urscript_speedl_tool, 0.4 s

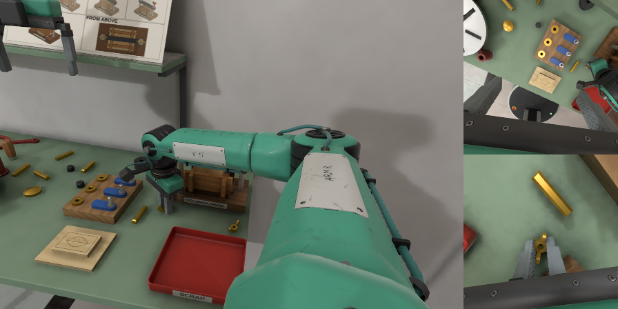R -140 488 516, 1 100 1, -72 0 70, 17. L -377 128 508, 0 100 0, 99 0 17, 110. Camera 503, 5 50 86, 100 -10 0

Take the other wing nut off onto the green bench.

speedl(in_tool([0.002, 0.001, 0.001, 0.00, 0.00, 0.00]), a=5) # right
rq_move(177) # right
speedl(in_tool([0.000, 0.000, 0.000, 0.00, 0.00, 0.00]), a=5) # left
rq_move(0) # left
